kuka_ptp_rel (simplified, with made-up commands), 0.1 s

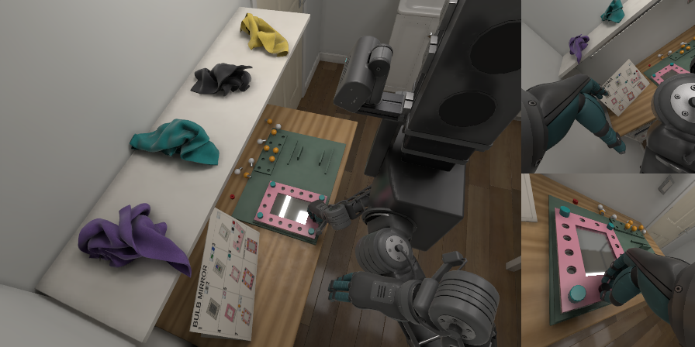R joints -14 1 -60 112 -50 -105 87, 252 11 56, 0 0 -100, 77 -64 0, 14, tips 15 31 124, 24 61 126, 6 59 125, -10 40 60. L joints 112 134 -24 138 142 -114 22, 72 374 574, 0 0 -100, -100 0 0, 96, tips 15 12 123, 21 -106 124, 4 -106 125, -13 -107 122. Torso joints 661. Base. Camera 159 537 1250, 28 -47 -84, -93 -36 -11

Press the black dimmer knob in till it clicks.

R: PTP_REL {A1 0.01, A2 -0.03, A3 -0.02, A4 0.13, A5 -0.05, A6 -0.12, A7 -0.12}
R: GRIP(0.0)
R: SET_ring({ring_x 0.0, ring_y 1.0, ring_z -1.9})
